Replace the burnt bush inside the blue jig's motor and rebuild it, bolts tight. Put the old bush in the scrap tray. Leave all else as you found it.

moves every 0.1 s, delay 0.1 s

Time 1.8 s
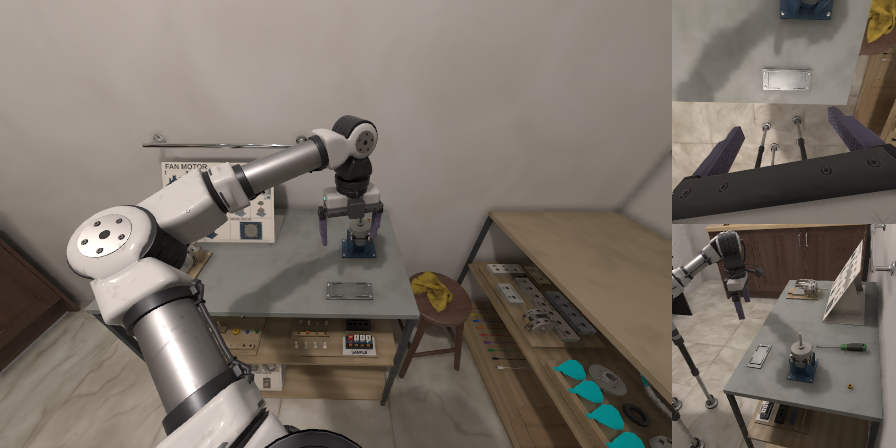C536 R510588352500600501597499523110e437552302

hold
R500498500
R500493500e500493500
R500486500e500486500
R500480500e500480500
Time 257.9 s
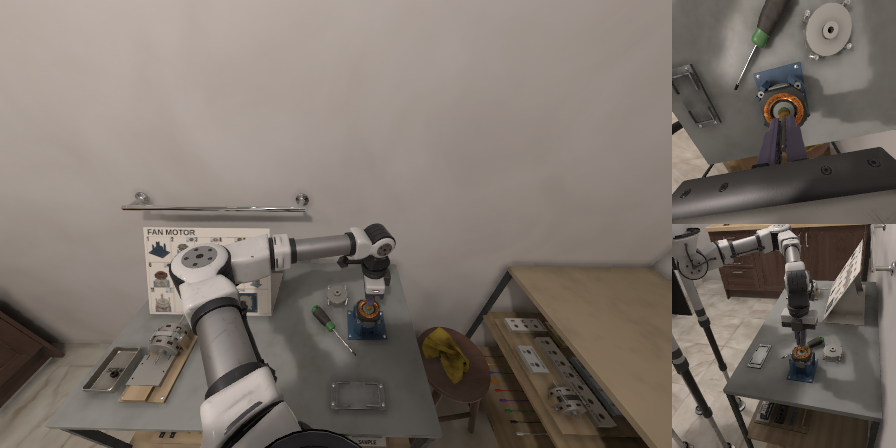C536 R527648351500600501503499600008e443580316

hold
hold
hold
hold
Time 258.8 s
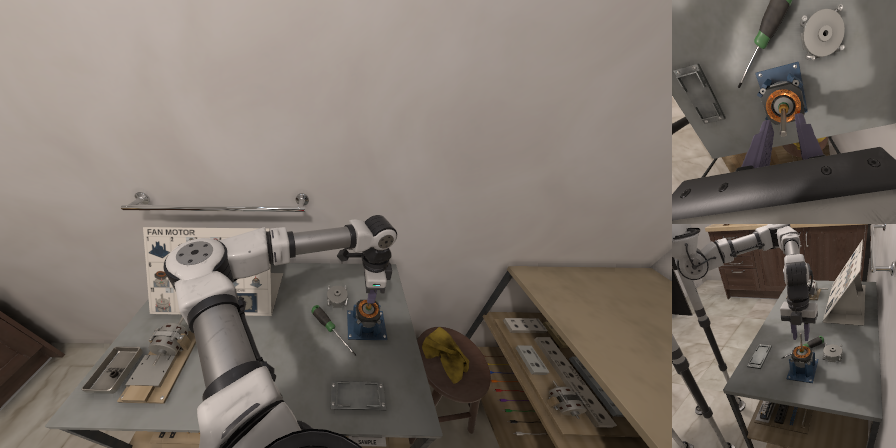C536 R527639351501600501503499600030e443575315

R474498505500500500540
R464520508500500500540
R462532513500499500540
R466534518500499500532
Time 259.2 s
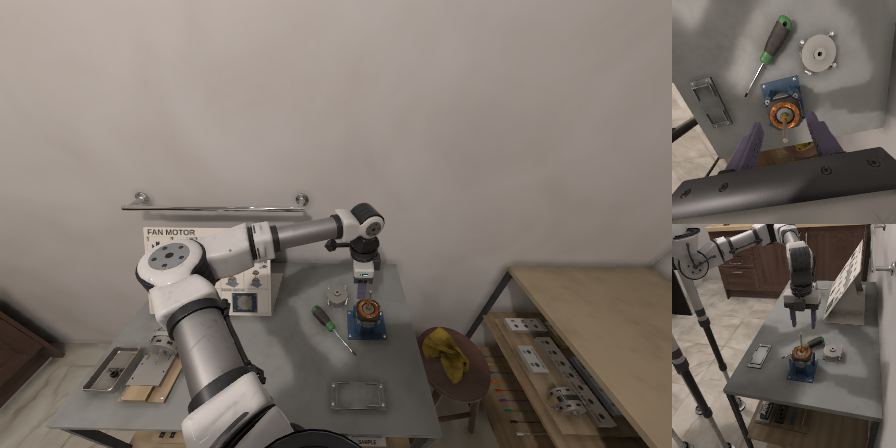C536 R517636354501600501503499600064e436574310

R474534526
R482534533
R488536540
R492538541
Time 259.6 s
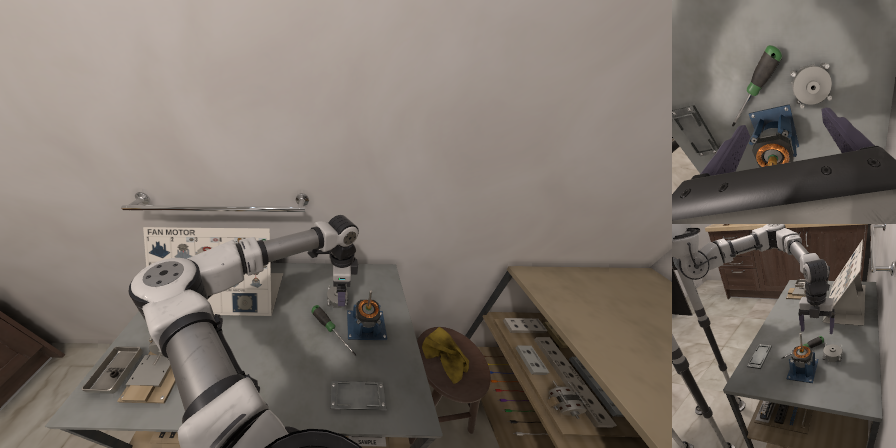C536 R506650364501600501502499600096e434581308

R496537530
R499532516501499500500
R500520506
R500508502
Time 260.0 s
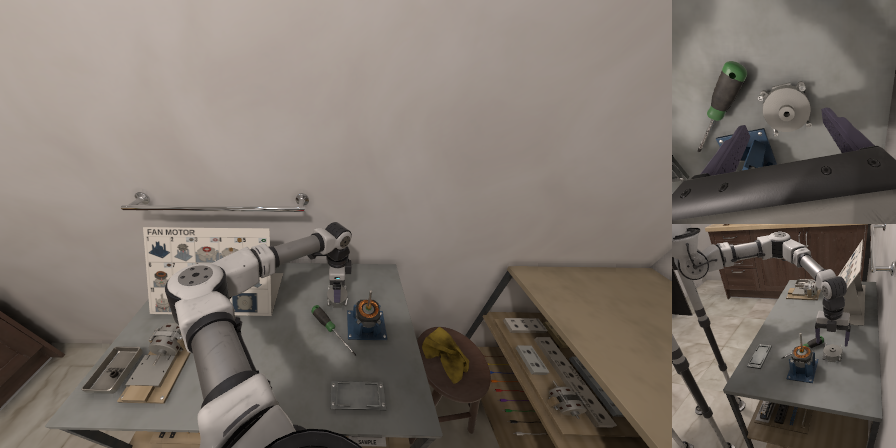C536 R503665376500600500502500600096e439590313

R500502501
hold
hold
hold
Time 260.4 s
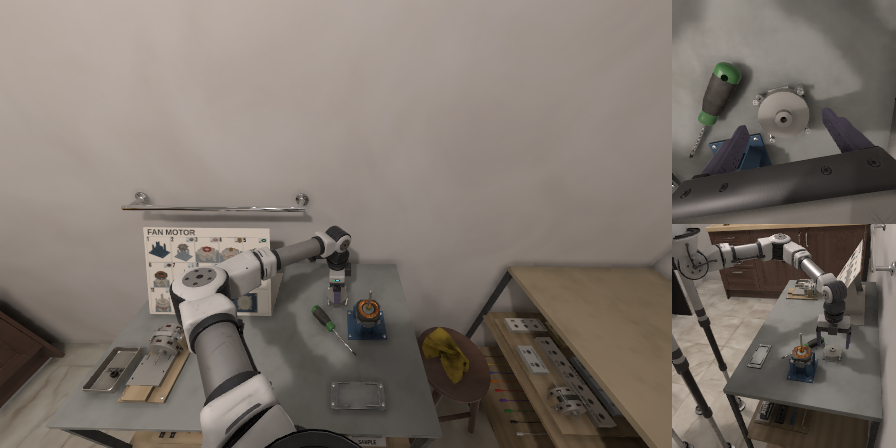C536 R503668377500600501502499600096e440591313

R500507500
R500515500e501510500
R501519500e502514500
R501517500
R501512500
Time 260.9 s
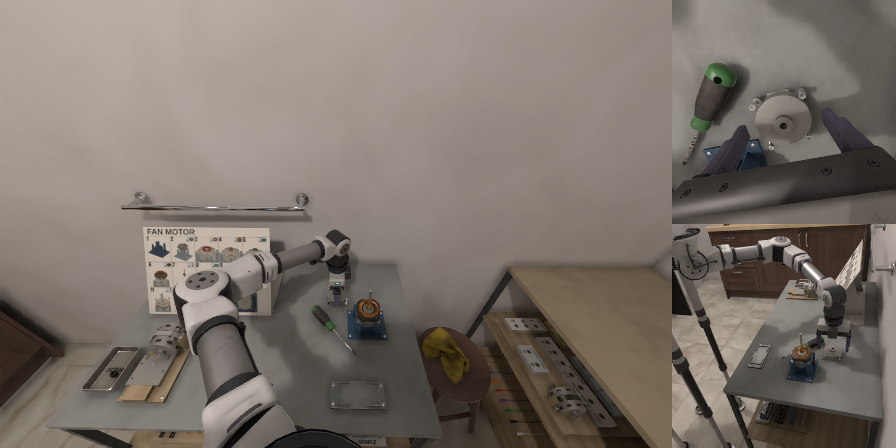C536 R503672377500600501502499600096e440594313

R500508500
hold
hold
R500500500500500500460
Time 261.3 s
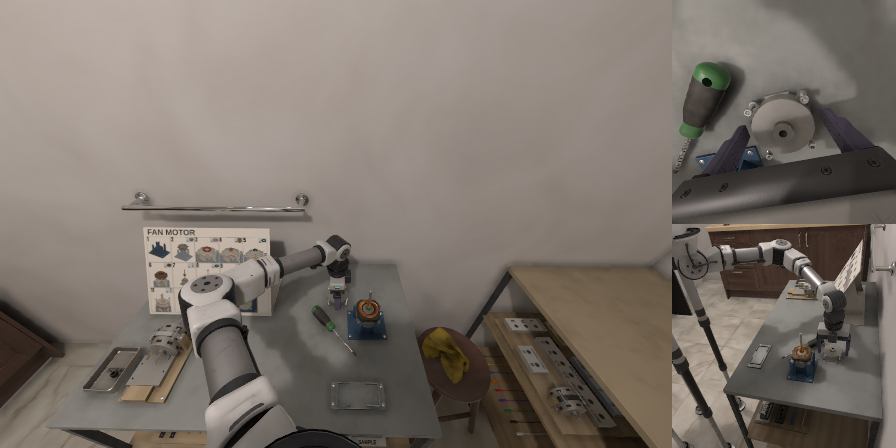C536 R503676377500600501502499600096e441596314

R500500500500500500460
R500500500500500500460
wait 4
R500500500500500500460
R500500500500500500460
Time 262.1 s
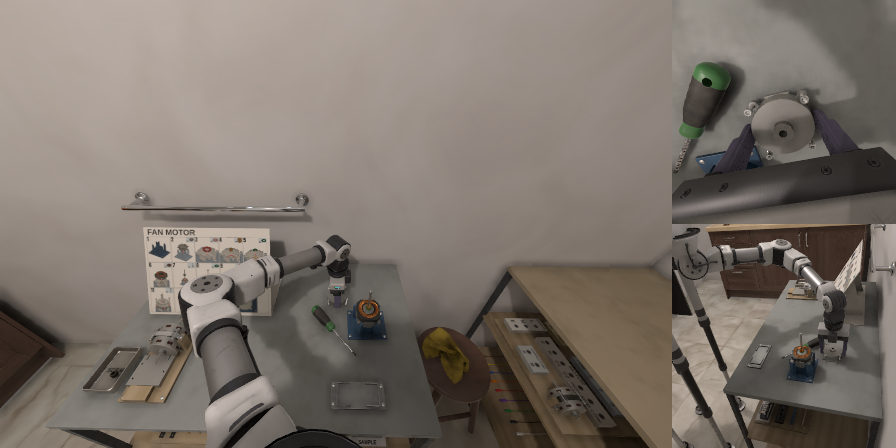C536 R503676377500600501502499600074e441596314

R500500500500500500490
R500499500500500500490
R500496500500500500490
R500491500
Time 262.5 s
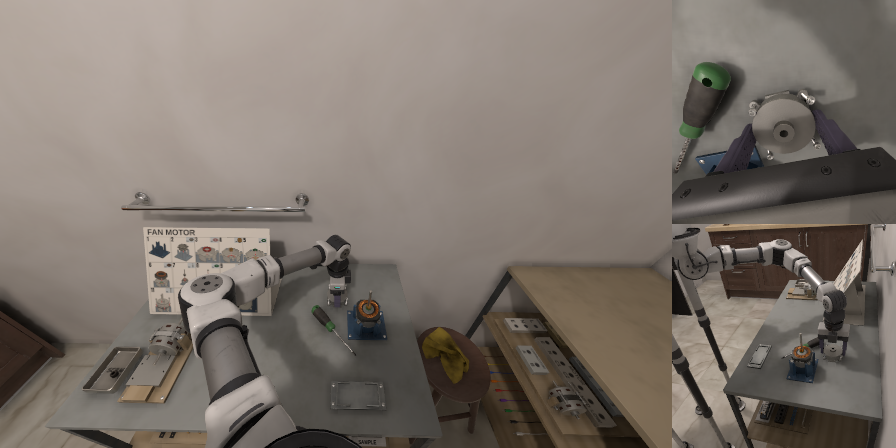C536 R503676377500600501502499600074e441596313

R500483500
R500479499
R500484500
hold
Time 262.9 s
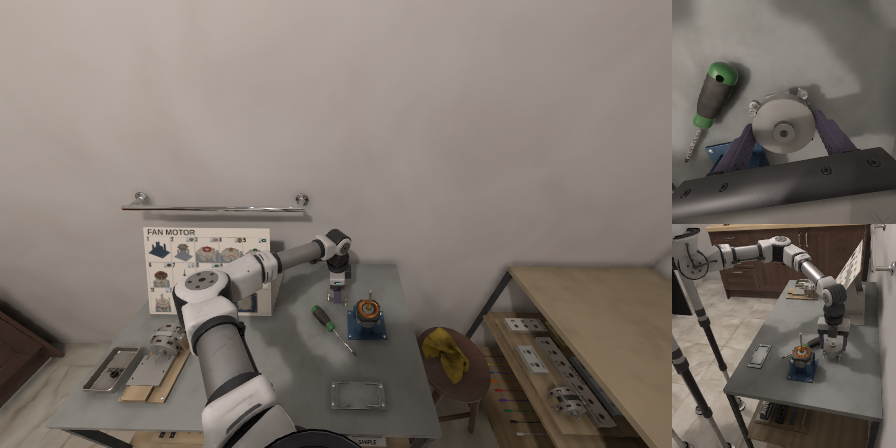C536 R503669377500600501502499600074e440593313

hold
hold
hold
R501480499
R505462498
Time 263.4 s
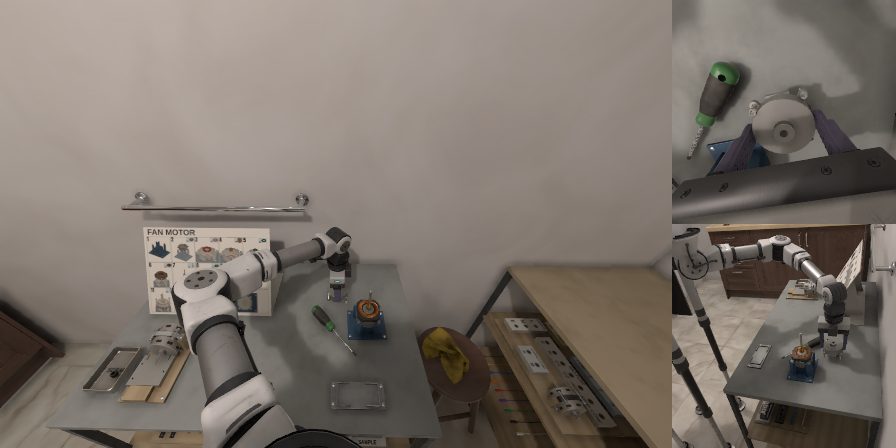C536 R503669377500600501502499600074e440592313

R515453497
R526456494
R535458492
R538460488500501500500
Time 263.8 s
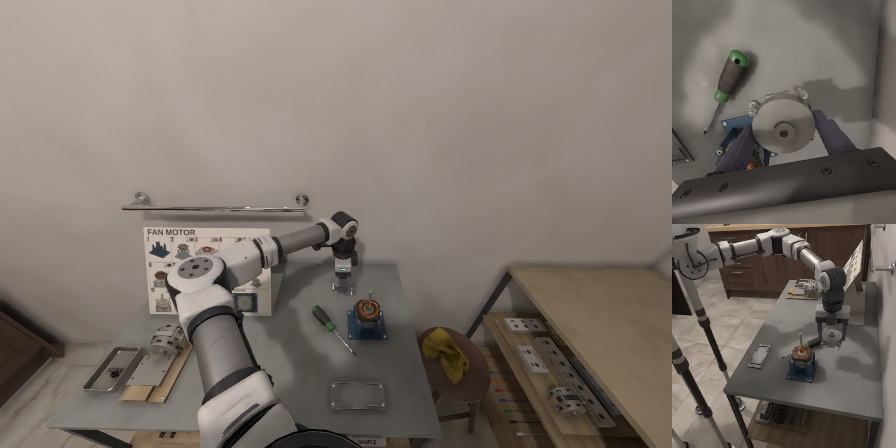C536 R509652376500600501501499600074e441584315

R534462482
R526463476
R517464469
R511465464
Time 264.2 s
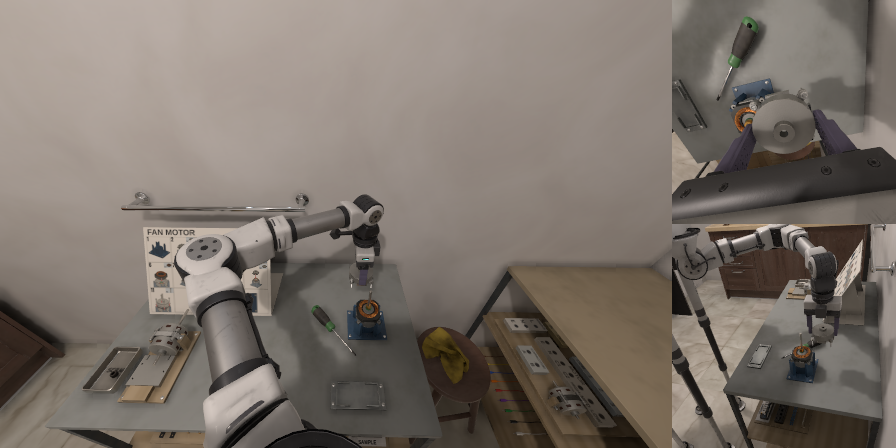C536 R523636368500600501502499600074e446575318

R507472464
R505483468
R502504479e495505497
R501521490e498513501
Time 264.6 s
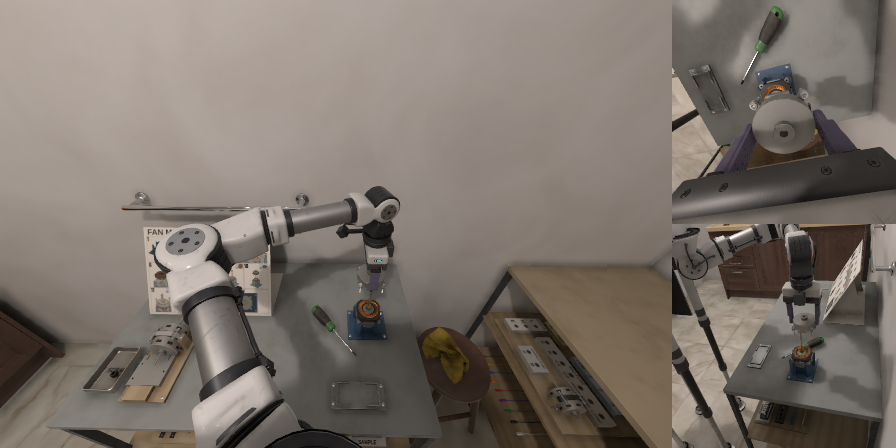C536 R527624354501600502502498600074e444568315

R500520497499501500500
R500509500
R500502500500500500500
hold
